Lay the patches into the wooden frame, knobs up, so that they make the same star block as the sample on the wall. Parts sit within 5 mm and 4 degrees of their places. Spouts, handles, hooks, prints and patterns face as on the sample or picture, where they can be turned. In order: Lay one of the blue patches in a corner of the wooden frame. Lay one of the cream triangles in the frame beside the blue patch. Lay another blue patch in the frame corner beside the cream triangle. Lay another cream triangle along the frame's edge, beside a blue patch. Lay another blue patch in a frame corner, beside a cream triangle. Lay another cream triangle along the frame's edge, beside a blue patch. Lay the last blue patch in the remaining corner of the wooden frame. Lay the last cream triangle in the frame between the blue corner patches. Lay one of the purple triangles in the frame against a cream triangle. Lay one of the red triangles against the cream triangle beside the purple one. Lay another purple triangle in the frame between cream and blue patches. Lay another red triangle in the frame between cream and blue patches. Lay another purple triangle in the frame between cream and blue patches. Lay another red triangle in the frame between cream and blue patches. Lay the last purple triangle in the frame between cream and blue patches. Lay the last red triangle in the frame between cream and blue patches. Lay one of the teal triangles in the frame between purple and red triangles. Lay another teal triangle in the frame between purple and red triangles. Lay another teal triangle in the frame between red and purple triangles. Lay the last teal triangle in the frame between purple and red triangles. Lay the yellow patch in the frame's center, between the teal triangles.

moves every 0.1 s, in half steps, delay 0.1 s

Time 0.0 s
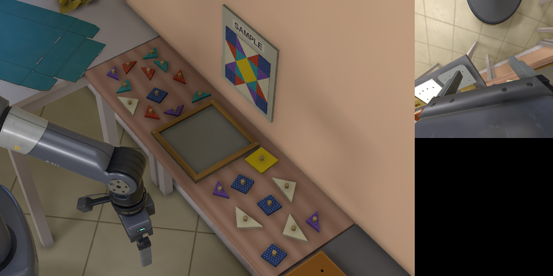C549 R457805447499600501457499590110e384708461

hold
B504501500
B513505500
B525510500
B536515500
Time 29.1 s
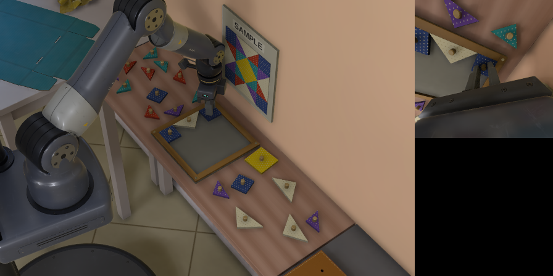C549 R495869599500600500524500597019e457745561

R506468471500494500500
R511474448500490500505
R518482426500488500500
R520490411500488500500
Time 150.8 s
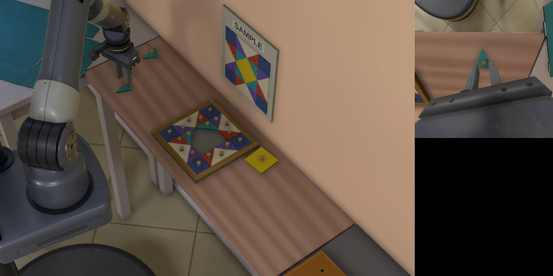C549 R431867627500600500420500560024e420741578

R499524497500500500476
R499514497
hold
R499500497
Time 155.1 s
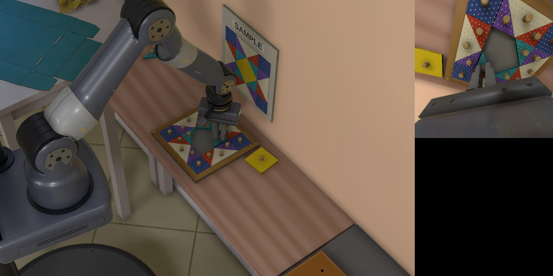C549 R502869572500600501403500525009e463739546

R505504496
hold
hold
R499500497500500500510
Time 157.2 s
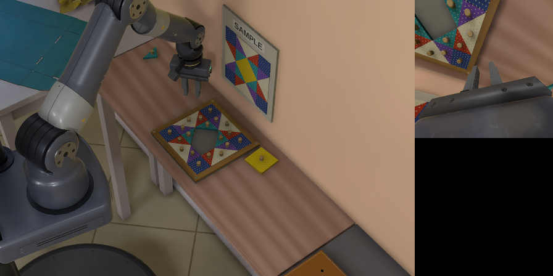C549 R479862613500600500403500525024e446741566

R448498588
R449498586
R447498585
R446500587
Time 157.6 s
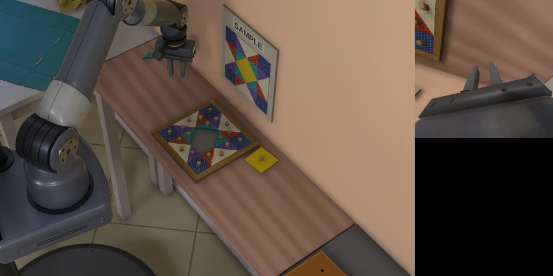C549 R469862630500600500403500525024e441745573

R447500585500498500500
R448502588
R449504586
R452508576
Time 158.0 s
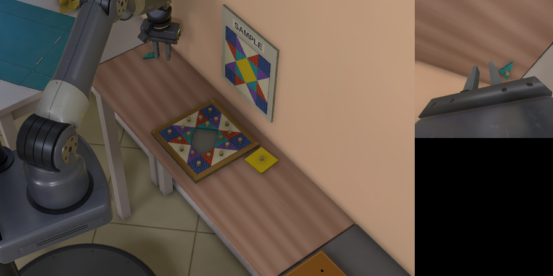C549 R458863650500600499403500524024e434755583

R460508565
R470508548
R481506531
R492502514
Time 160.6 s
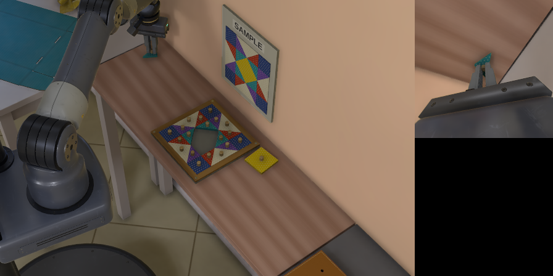C549 R450869664500600500403500524009e429772592

R514460462500514500500
R524470439500522500500
R531482423500526500500
R534488411500526500500
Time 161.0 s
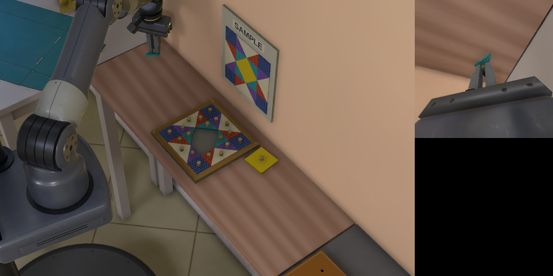C549 R454862654500600500407500536009e430760587

R539494404500526500500
R538496401500526500500
R538498401500526500500
R538498401499526502500
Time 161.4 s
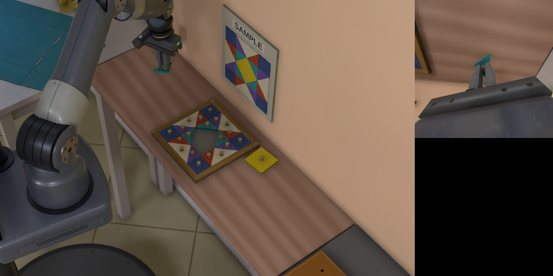C549 R463861631500600501417500556009e436744575

R539498399499528502500
R540498402500526500500
R540500402498526499500
R538500401498526499500
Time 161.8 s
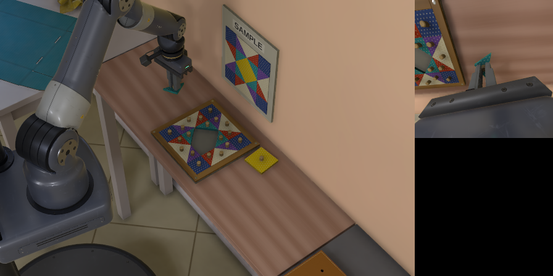C549 R471861609500600500430500572009e442737565

R539498399500528500500
R540498398500528500500
R539500399500526500500
R540502402498526499500
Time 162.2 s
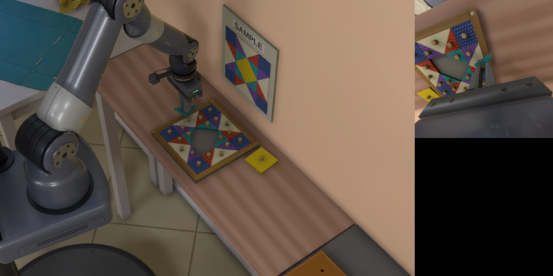C549 R479861590500600500445500584009e447732556

R539506404498526499500
R535508409500526500500
R531508420500526500500
R523506441500522500500
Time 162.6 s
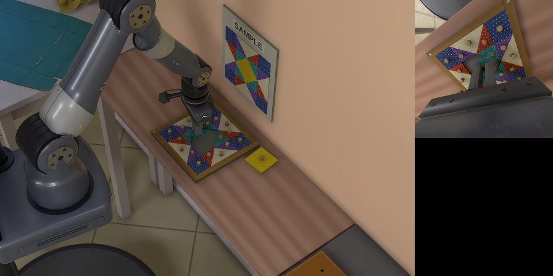C549 R487863570500600500463499593009e453730546

R512506462500516500500
R506504483498510499500
R501500494
hold
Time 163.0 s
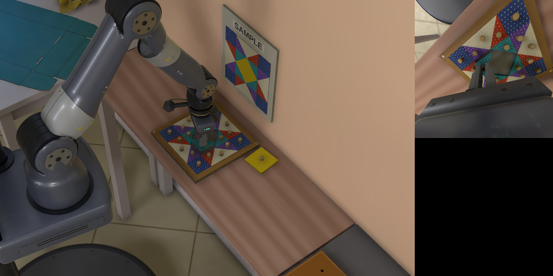C549 R490864563500600500473500596009e456730542

hold
hold
hold
R500500500
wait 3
R498510499
R498520499
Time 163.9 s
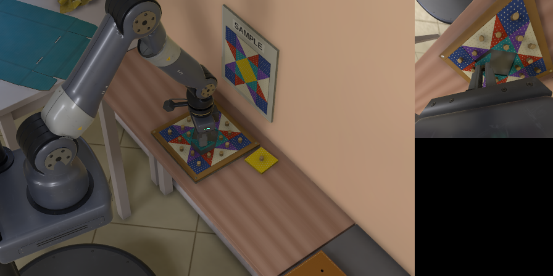C549 R489864563500600500473500596009e456730542

R499520497
R499516497
R500512500
R500508500
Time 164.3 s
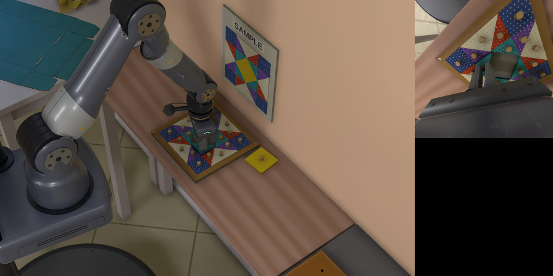C549 R489868563500600500473500596009e459733543

R499506494
R498506492
R497502493
hold
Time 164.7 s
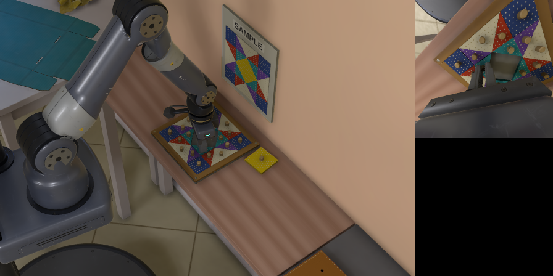C549 R489870563500600500473500596009e460734544

R499500497
hold
R499500497500500500510
hold
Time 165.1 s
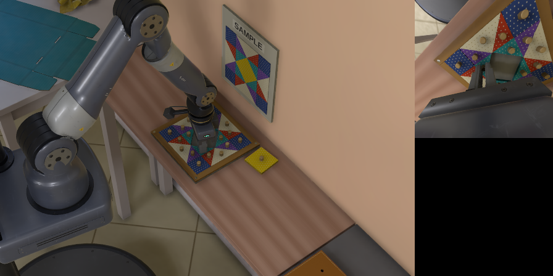C549 R489870562500600500473500596009e460734544

hold
hold
R498496499
R498482499
R501470498
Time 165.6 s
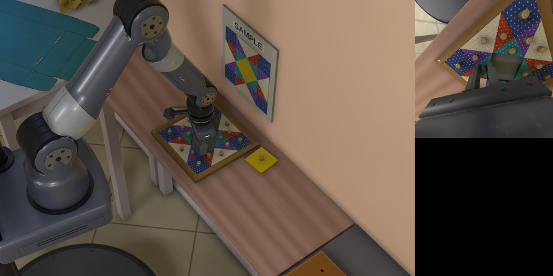C549 R489870562500600500473500596019e460734543

R515468495500496500500
R530472493500490500505
R550478488500486500500
R566486485500484500500
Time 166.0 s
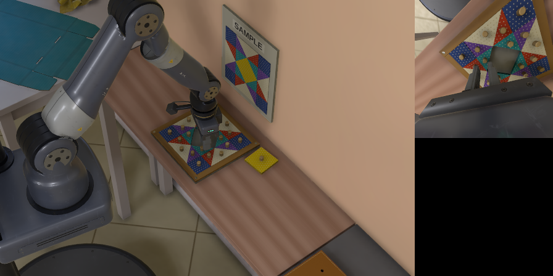C549 R493864562500600500469500595024e458731541

R578492485500482500500
R583498483500482500500
R584502482500484500500
R582504482498484499500
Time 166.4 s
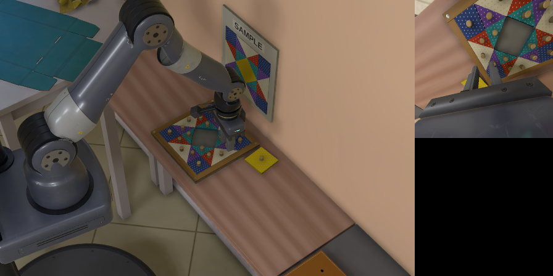C549 R509862559500600500457500590024e465735537

R576506484498482499500
R565508486501482498500
R549510490501486498500
R530508493500490500500
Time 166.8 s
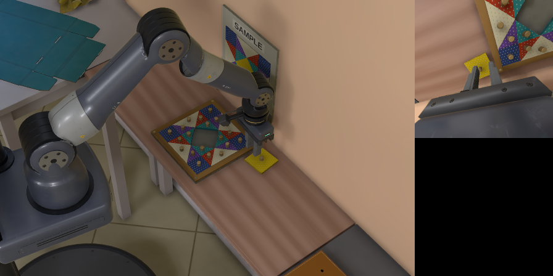C549 R526864555500600500446500584024e473743534

R514502497500494500500
hold
R498498499
hold
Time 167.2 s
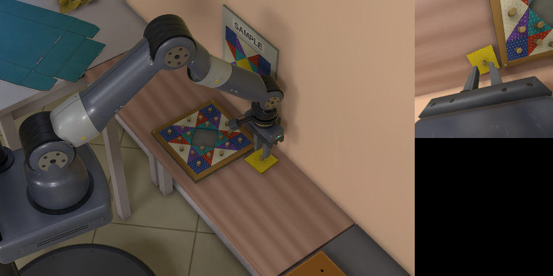C549 R530865555500600500441500581024e475746534

R498502499
R498514499
R498526499
R498528499
R498524499501500498476
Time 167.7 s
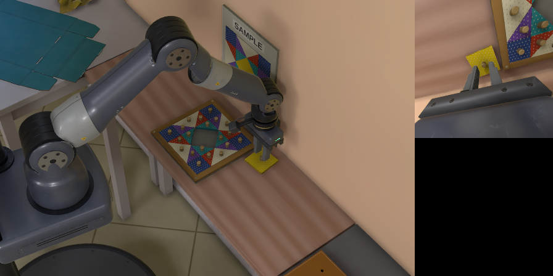C549 R530868555500600500441500581024e476748534

R498514499
hold
R498500499
hold
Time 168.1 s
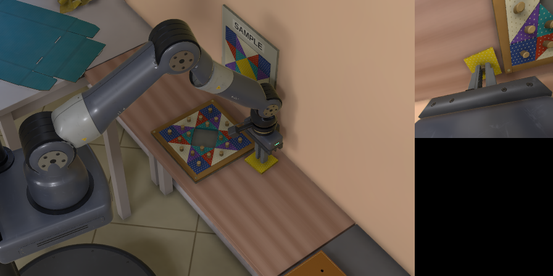C549 R530872555500600501441500581009e477750535

hold
R498480499
R497462498500502500500
R488456504500510500500
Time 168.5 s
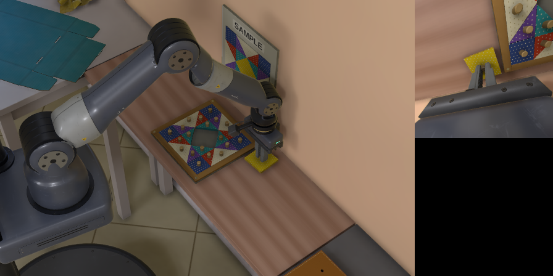C549 R530869555500600501442500581009e477749535

R475464510500518500500
R460472520500528500500
R447482524500534500500
R437490529500536500500
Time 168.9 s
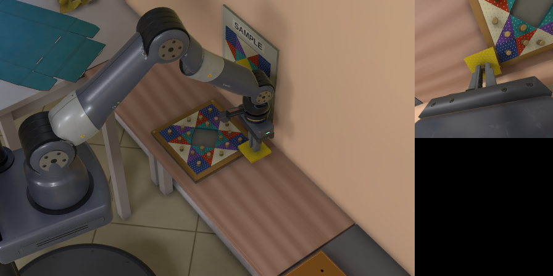C549 R524862558500600500456500590009e472742535

R434494530502536501500
R433498532502536501500
R432500530502536501500
R431502532502536501500
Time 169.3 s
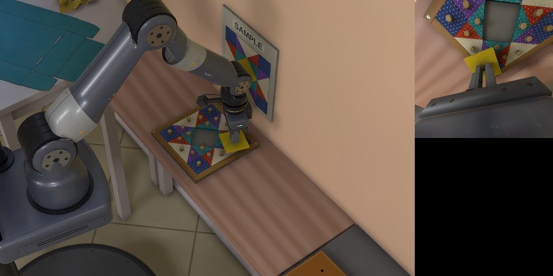C549 R508861566500600500485500599009e463735541

R433504532500538500500
R440506529500538500500
R447508524503536499500
R462508516503530499500
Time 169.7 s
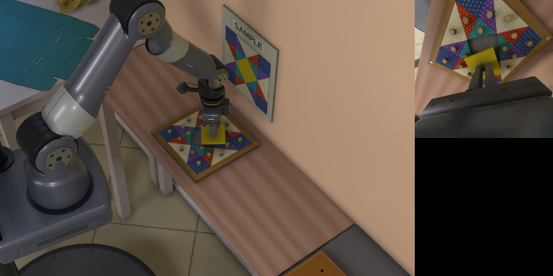C549 R496863572501600500511500599009e458733545

R475506510500524500500
R488502504
hold
R499498497502500501500
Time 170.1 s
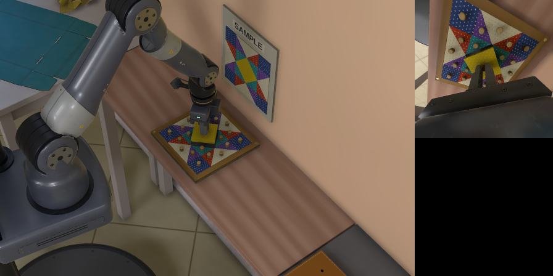C549 R491864574501600500524500597009e456733547

hold
hold
R500510500498500499500
R500520500
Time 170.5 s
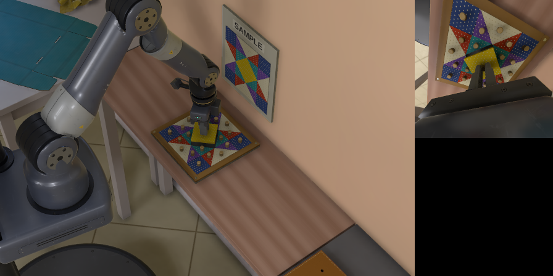C549 R491864574501600500524499597009e456733547

R498520499
R499516497
R499512497500500500500
R499510497
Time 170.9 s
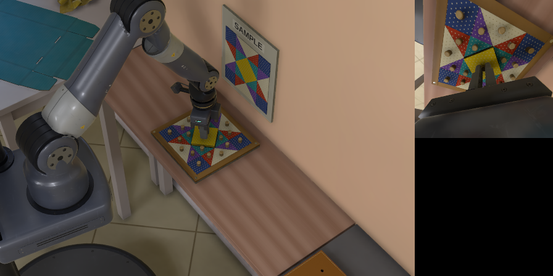C549 R491869574501600500524500597009e458736549

R498506499
R498504499
hold
hold
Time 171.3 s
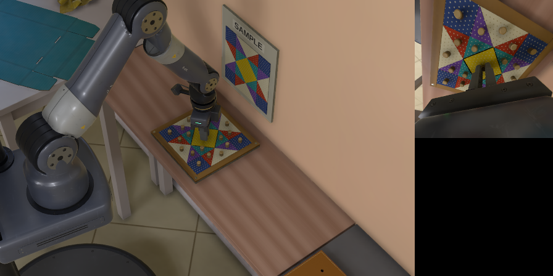C549 R491870574501600499525500597009e459737550

R499500497500500500510
hold
hold
hold
R500496500
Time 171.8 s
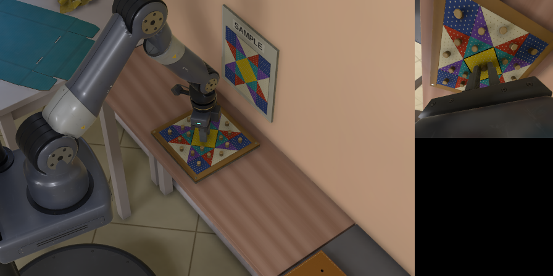C549 R491870574501600499525500597019e459737550

R500486500
R498472499
R494458494
R491446492500500500540
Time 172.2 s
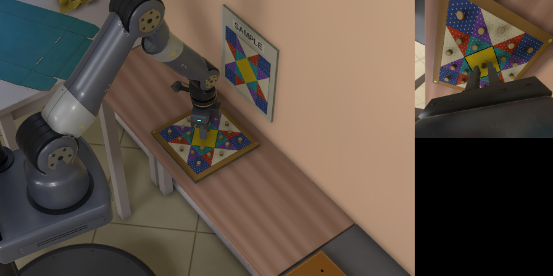C549 R491866574501600499525500597019e457735549

R482434487500500500540
R473424479500500500540
R461424469500500500540
R447428460500500500540
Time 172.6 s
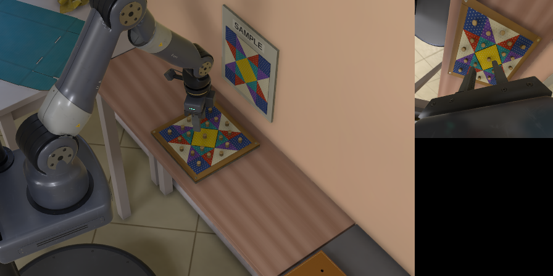C549 R485849569501600500524500597048e445722539

R442438457500500500540
R442448457499500502540
R448462463499500502540
R458474469500500500535
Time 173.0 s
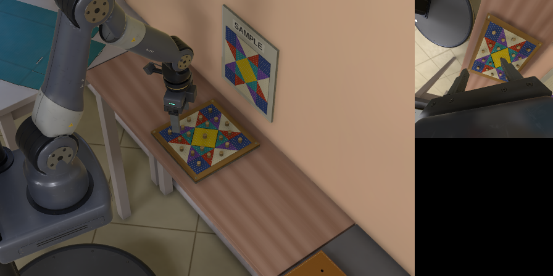C549 R474839562501600500524500597080e434714531

R472482478
R481488486
R491496492499500502500
hold
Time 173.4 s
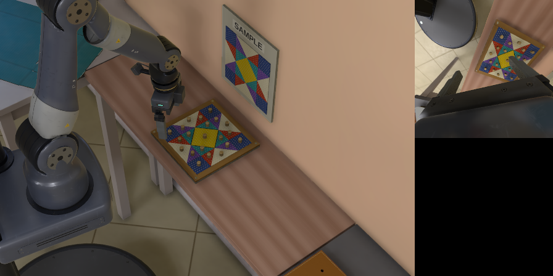C549 R468835557501600500524500597110e427710526

hold
hold
hold
hold
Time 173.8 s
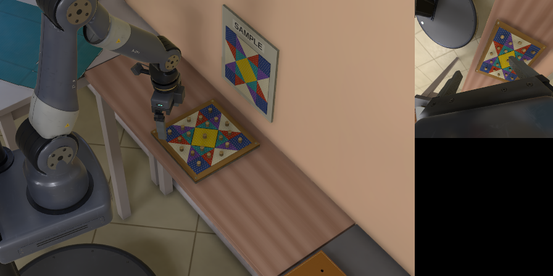C549 R468835557501600499525501597110e427710525

hold
hold
hold
hold
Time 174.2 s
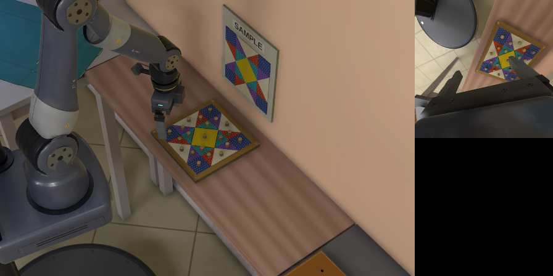C549 R468835557501600499524501597110e427710526

hold
hold
hold
hold
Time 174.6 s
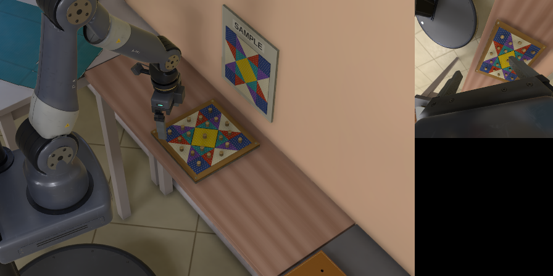C549 R468835557501600499524501597110e427710526

done
